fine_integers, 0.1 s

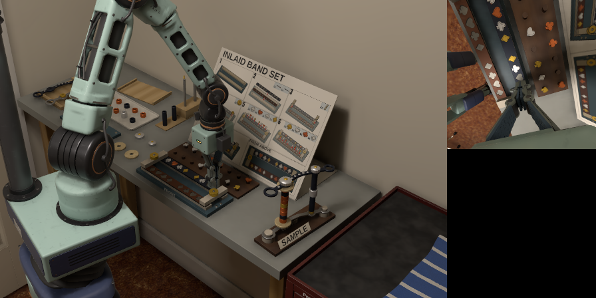R 392 51 46, 0 0 -100, 98 17 0, 0. Base. Camera -340 -1125 1093, 45 69 -56, 84 -54 0
39223,5107,4587,20178,24019,5,0,0,0,0

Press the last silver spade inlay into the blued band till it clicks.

39515,5097,4786,20125,24063,6,1800,1,8,0
